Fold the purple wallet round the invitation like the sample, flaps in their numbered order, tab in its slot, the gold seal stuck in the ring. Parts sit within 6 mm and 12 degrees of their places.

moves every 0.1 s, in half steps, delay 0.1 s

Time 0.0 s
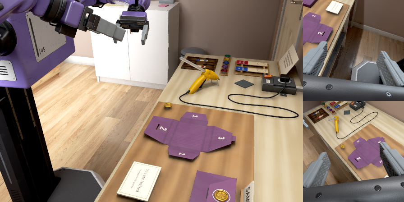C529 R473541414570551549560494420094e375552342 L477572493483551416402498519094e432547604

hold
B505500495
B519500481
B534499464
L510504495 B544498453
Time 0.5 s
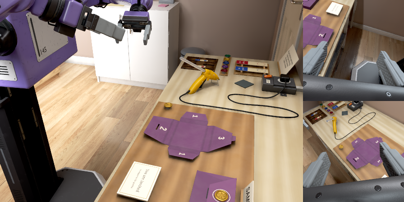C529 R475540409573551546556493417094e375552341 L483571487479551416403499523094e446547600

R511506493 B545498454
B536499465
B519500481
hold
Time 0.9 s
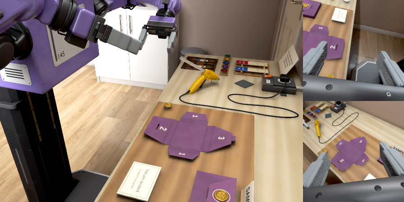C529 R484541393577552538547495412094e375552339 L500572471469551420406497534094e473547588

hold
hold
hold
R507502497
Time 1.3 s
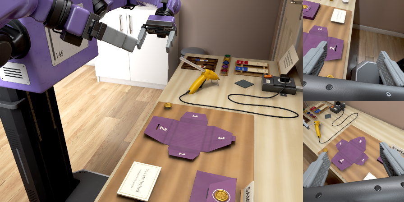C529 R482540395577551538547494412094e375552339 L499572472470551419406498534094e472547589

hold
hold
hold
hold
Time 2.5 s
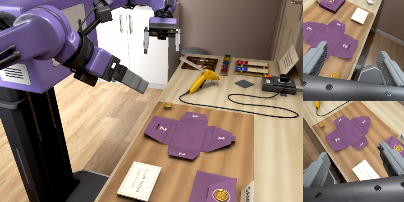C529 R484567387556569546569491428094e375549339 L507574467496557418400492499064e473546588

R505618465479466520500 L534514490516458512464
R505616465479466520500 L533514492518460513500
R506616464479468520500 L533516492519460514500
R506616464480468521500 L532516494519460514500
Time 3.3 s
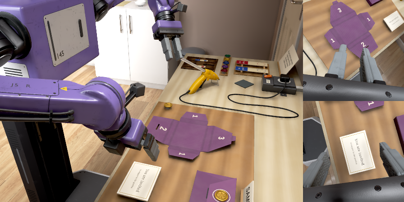C529 R486607376519588543593498462094e397532336 L518580465520576438414483451028e485530579

R502546485 L520510498513472510500
R500520493495494504500
hold
L499500502
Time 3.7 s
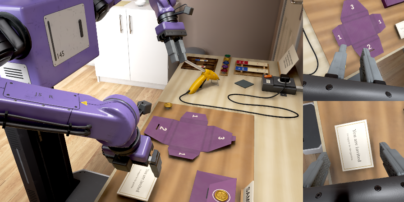C529 R487613374513590540595500468094e403531336 L521581464524580445422482440028e488525575

R500500500
hold
R502514504
R505534515
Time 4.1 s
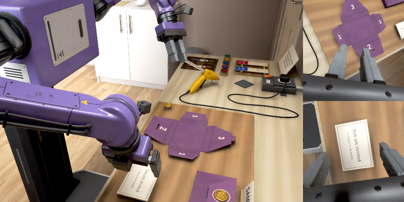C529 R487613374513591540595500468094e403531336 L521581464524580445422482440028e488525575

R507554523
R508564529
R509558524
R506540518
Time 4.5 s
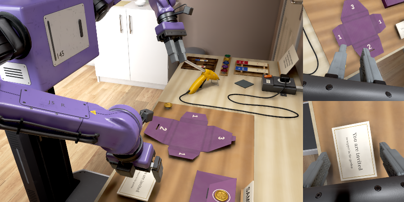C529 R488623378513591540595501468094e410532337 L521581464524580445422482440028e488525575

R504522509
R501510505
R501504503
hold
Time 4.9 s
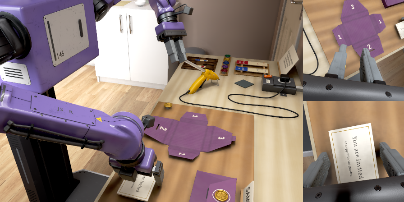C529 R488626379513591540595500468094e412533337 L520581464524580445422482440028e488525575

hold
R500500500500500500480
hold
hold
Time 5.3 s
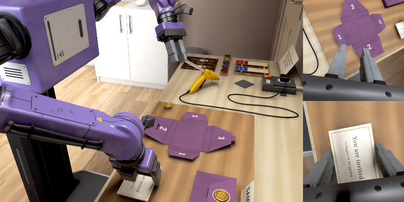C529 R488626379513591540595500468079e412533337 L520581464524580445422482440028e488525575

hold
R502498504498500499493 L502502501
R511484516498500499504 L510514499504492500500
R524468533 L517530499508484502500
R544462555 L528548496514474504500
R559466573 L537562497516470505500
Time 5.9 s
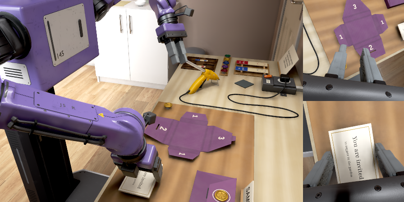C529 R491623383514591539595500468079e415531338 L522584464526582448425483436028e490523572

R571480587 L542572497516466505500
R575490597503500499500 L543580498517464503500
R575496599 L545586499517462503500
R576498602 L548592498518462501500
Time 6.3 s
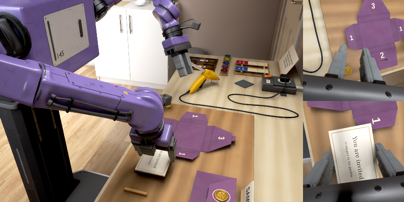C529 R503619397513591540595500468079e431529345 L529597464533587463440489421028e499519560

R577500600501502498500 L548596498516464500500
R577502600 L548596498516464500500
R577506600 L540584499514470499500
R575510597 L532566498510476499500
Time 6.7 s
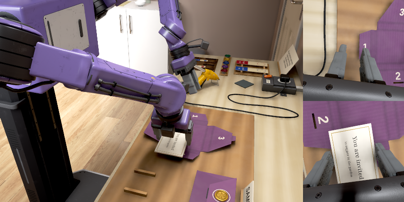C529 R516619414513591540595500467079e447531355 L538613463538590479459497409028e507522545

R564514583 L519540500505484499500
R549518565 L509518501503492499500
R530514539
R515508518
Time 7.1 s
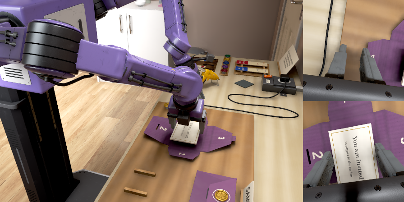C529 R526622428513591540594500467079e456535365 L541620463540591486467500406028e509524540

hold
hold
hold
hold
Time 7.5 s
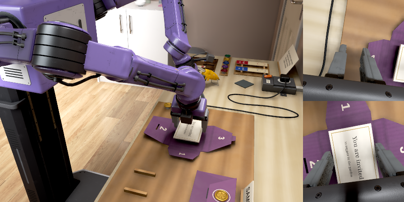C529 R527623430514591540594500467079e457535366 L541620463540591486467500406028e509524540

R498512499
R498522499
R498528499
R498526499
R498518499
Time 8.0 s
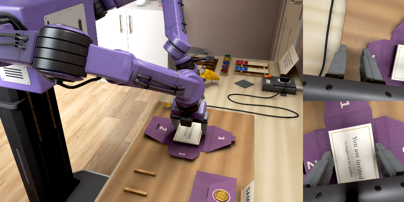C529 R527626429514591540594500467079e457538366 L541620463540591486467500406028e509524540

hold
hold
R500500500500498500510
R500500500500498500508
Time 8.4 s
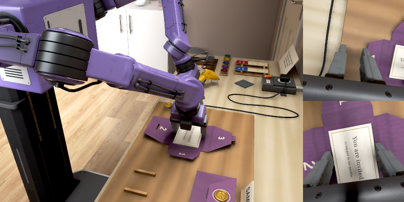C529 R527628429514591540594500467079e457538366 L541620463540591486467500406028e509524540

hold
hold
R500498500
R500486500e501486503
R501472498498498499500
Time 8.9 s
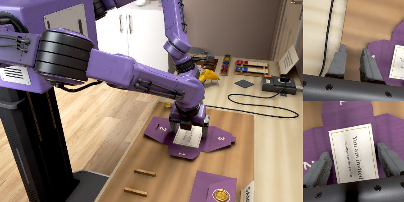C529 R527627429514591540595500468087e457538366 L541620463540591486467500406028e509524540

R496468488492488498500
R490474478485476493500
R487482467480466490500
R488486462477462488500
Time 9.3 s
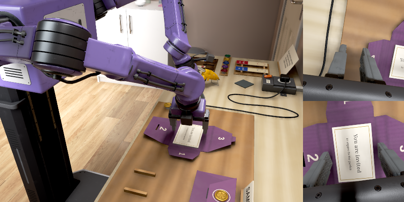C529 R526623426513593535598495479087e456533366 L541620463540591486467500406028e509524540

R488486462476460490500
R488486462476460490460
R488486462476460490460
R487486464477462488460
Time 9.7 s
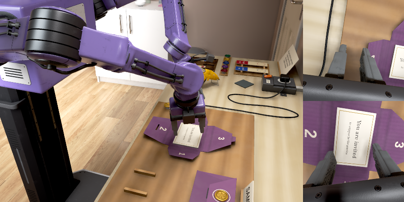C529 R524620420512596525599487504047e455528366 L541620463540591486467500406028e509524540

R490484463477462488481
R488486462476462490500
R490488463476460490500
R490492463476460490500
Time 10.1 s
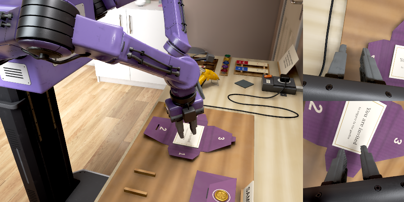C529 R522618413514598514594482528028e453523365 L541620463540591486467500406028e509524540

R490496463476462490500
R491498462477462488500
R488502462477462488500e489474503
R490502463477460488500e489474503
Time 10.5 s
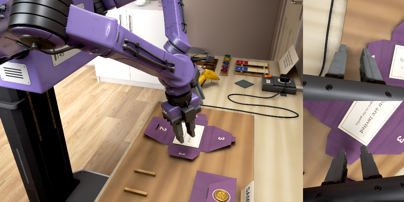C529 R520618407519598504584482551028e451519365 L541620463540591486467500406028e509524540

R490504463476460490500e491476504
R491504464477460491500e489478503
R491504464477462491500e490482501
R491504464477462488500e488480500
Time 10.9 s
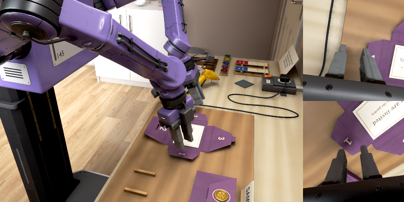C529 R518618401525597496568485572028e449515365 L541620463540591486467500406028e509524540

R491504464477462488500e488480500
R491504464477462488500
R491502464476462490500
R490502466476462490500
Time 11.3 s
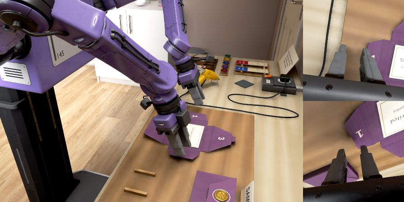C529 R517619395533594490549492587028e447512365 L541620463540591486467500406028e509524540

R493502470480466490500
R495502478484474492500
R497502486491484495500
hold
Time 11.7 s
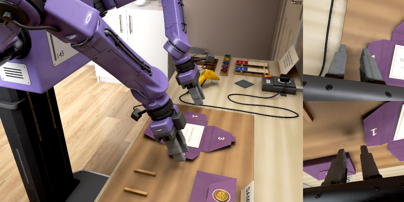C529 R516619390540591486533500594028e445509365 L541620463540591486467500406028e509524540

hold
hold
R501526503 L498526499
R500550504 L498550496
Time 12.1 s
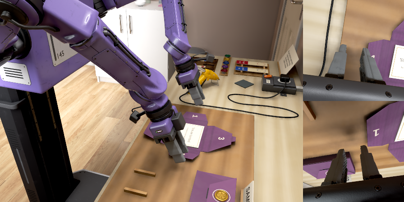C529 R516620390540591486533500595028e445510365 L541620463540591486467500406028e509524540

R501552505 L498552496
R502532504 L500532493
R503512507 L498512492
R500498512498500499500 L495498490
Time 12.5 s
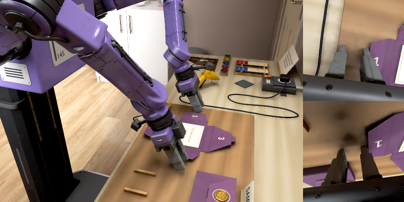C529 R516627391540591486533500595028e449514366 L541627462540591486467500406028e511528537

R504480516 L494480487
R506466520 L493466481
R511458528 L492458471
R512460538 L488460462
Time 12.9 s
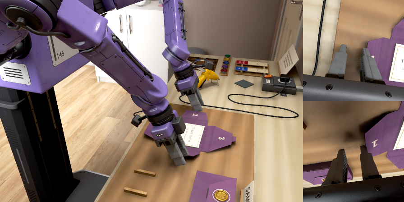C529 R517623394540590485533501594027e449511368 L540623460540591487467500405027e510525536

R515470544 L483470455
R517480550502498501500 L483480450497500501500
R519494549508496498500 L484494448491504504500
R518508551518492494500 L484508448482508506500
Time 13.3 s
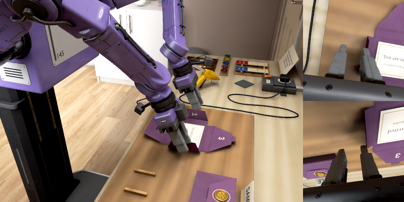C529 R520618402540591487532499595028e451510372 L537619452539591485467499406028e511524531

R514522543524488491500 L484522457476512509500
R510530534530486490500 L485532467473514510500
R504536524530486490500 L487536478471514508500
R503536518527488490500 L490534485473512510500
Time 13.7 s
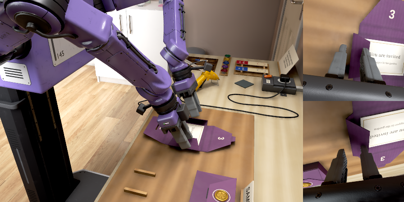C529 R522623408545589504525483596028e451516366 L534623445533589469461484410028e512531534

R502524515520490494500 L492522486479510508500
R504508516515492495500 L493508484482508506500
R506494520512494496500 L493496481488506504500
R507488523512494496500 L494488480489506503500
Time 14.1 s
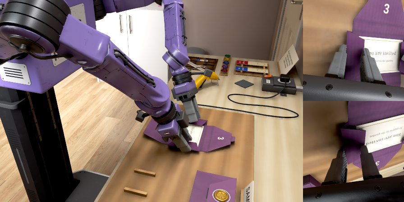C529 R522626411548586515519473594028e449521362 L533626443528586458457472414028e512535538

R506490525511494497500 L491490476489504503500
R507496523509494496500 L491496476489504503500
R507502523508496498500 L491504476491504504500
R506506520507496497500 L494506480493504503500
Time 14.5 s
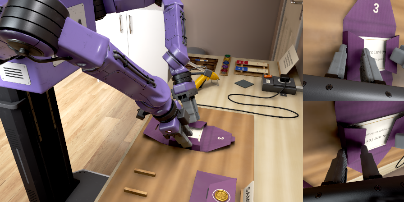C529 R524625415549584522515467593028e450522362 L532625439525584452455466417028e512537538

R505506515 L495506485
R503504507 L497502493
R496492491 L503492511
R491482476 L508482526
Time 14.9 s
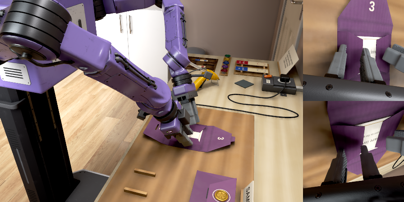C529 R524625416549584524514465593028e450523361 L531625437524584451455465418028e513538537

R488476462500502500500 L514476539
R486472457497502501500e470472484 L515472542503498499500
R487466464493504503500e474464493 L513464536507496497500
R489458472492506505500 L509460524508496498472
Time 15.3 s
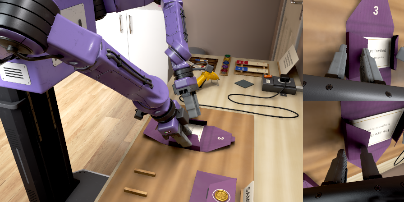C529 R522620410549584522515467593028e445519359 L534620444525584452455466417028e510534544

R481466489498516508500 L502466504507498504500
R472478500504528512500 L498476485503500511500
R464490506512538514500 L498486473501502514500
R463494508514540515500 L496492467498504515500
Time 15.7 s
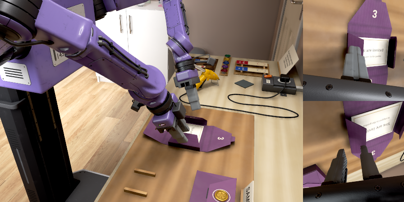C529 R518616409547587517530467590028e442514359 L534616443522586454457466416000e510531542

R461494507514540515500 L496496467497504517500
R460494508513540517500 L499496467497504517500
R461494511513540517500 L501498468499502518500
R461496511513540517500 L501500468499502518500
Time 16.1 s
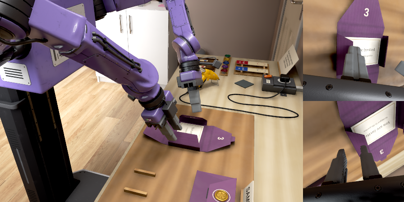C529 R511615410542590513553464577028e440513358 L534615437512587453459461418000e512533538

R459496510514540515500 L503502469500500519500
R459496510514542515540 L503502469501500517500
R458496515514542515540 L504504470501500517500
R460500520511540516540 L503506472501502517500
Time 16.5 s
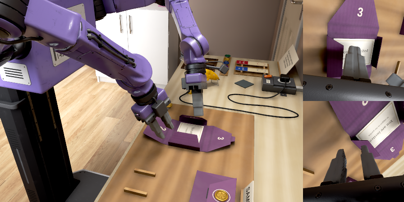C529 R504614412536592511573464558061e438512357 L534615432503588453463457417000e513536533

R460506527511540516500 L505510473501502517500
R460510532513540517500 L506512475501500517500
R459512536514540515500 L505516477501500517500
R458512538514540515500 L505518480501500517500
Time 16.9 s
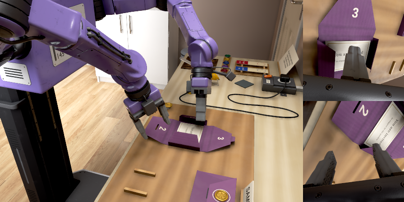C529 R497615417530595510588469536070e440513358 L535617428493589454467455417000e514540528

R459512541514540515500 L505522480502500513500
R459514541514540515500 L507524481500500507500
R461514542514540515500 L504532486
R461514542514540515500 L502538492
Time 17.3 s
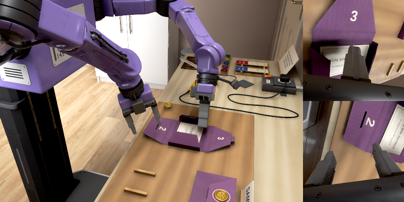C529 R490617424524596511596475511070e443515359 L536622424488588455470453417000e514544523

R459512541513540517500 L501538498
R459512541513540517500 L500532500
R461512542514540515500 L500524500
R461514542512540514500 L500518500
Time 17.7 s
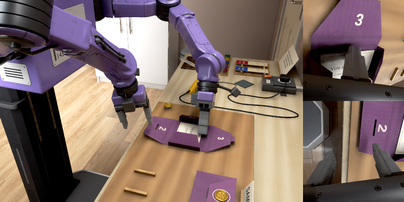C529 R484619431517598514598485486070e446518360 L536627424488588455470453417000e514547522

R465512535511534513500
R473510528510528511500
R485506517
hold
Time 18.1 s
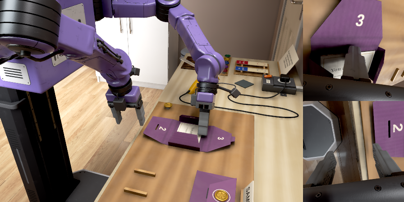C529 R478621436514598517595492469070e448522360 L536627424488588454470453417000e514548522

R499500502502502501500
hold
hold
hold
hold
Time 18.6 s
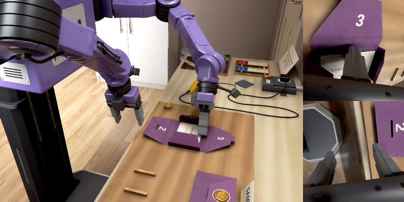C529 R478621436513598517594493468070e448522360 L536627424488588454470453417000e514548522

R504502498
hold
hold
R503500499
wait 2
R503518502498500508500
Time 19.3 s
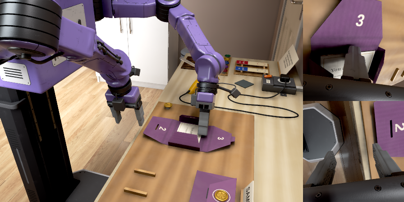C529 R478621436513598517594493468070e448522360 L536627424488588454470453417000e514548522

R505536503497502512500
R506540501497502512500
R508530498
R512516496
